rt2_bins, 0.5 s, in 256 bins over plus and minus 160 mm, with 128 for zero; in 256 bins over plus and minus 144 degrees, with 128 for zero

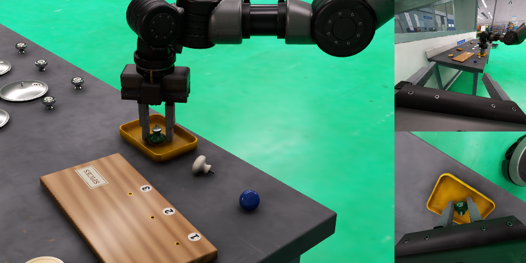R 503 -642 19, 0 0 -100, -66 75 0, 31. L 442 82 206, 44 -89 -7, -87 -41 -26, 110. Camera 1110 162 586, -57 -66 -49, -75 66 0

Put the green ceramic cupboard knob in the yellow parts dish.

0 128 128 131 128 128 128 149 128 128 128 128 128 128 0
